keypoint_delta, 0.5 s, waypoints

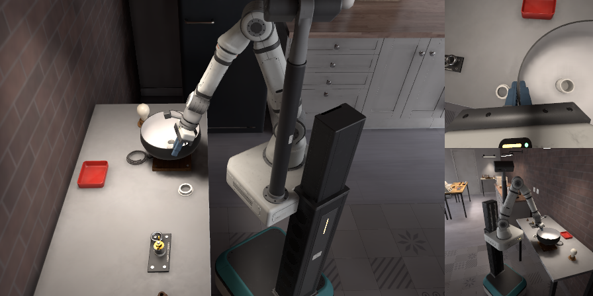R -162 1048 1149, -41 89 -19, -28 7 96, 5. Base. Camera 1191, 1 67 75, 100 -2 0

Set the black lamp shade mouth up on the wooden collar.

R499497501499501506502500496 B500500500
